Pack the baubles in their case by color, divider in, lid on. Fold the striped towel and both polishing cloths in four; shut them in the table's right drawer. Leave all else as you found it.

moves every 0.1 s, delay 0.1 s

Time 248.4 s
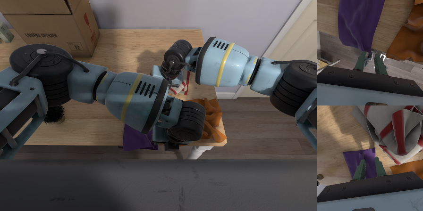C558 R498626349472595509596528502027e576561300 L499628293474596508596526501026e441554304 E500558

R506480496500501495503 L500480493500500492504
R505477495500501495500 L498477490500501492500
R503477495500500496500 L496477490500501493500
R501485497 L497485494
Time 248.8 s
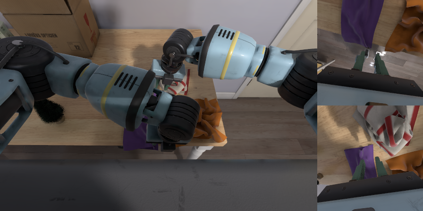C558 R501617347478597509598522502030e577555302 L498618289485598509599515501030e434550305 E500558

R501495499499500499500 L499495498500500499500
R501500500
hold
hold
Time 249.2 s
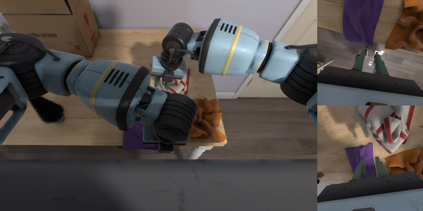C558 R501615346479597508598521501030e577554302 L498617289486599509599514501030e433550305 E500558

hold
hold
L495506495501507499500e495498500
L490511490501513498500
L488512488501515497500
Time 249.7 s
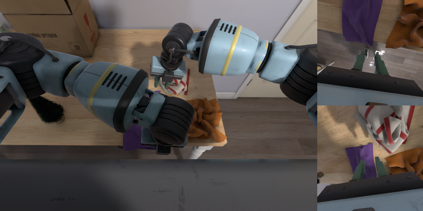C558 R501616346479597508598521501030e577554302 L496619287489599511599512491030e431550305 E500558

L489511489502516497500
L490511491502516497500
L491511493502515498500
L491510496504514499500
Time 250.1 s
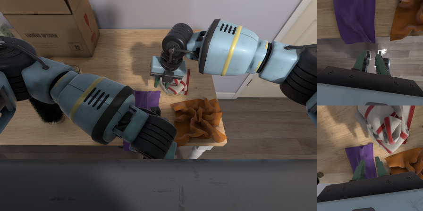C558 R501616346479597508598521501030e577554302 L491624283496599516594509468030e425552304 E500558

L492510497505514499500
L492510498506514500500
L492509498506514500500e498498500
L494509499506514500500e498497501
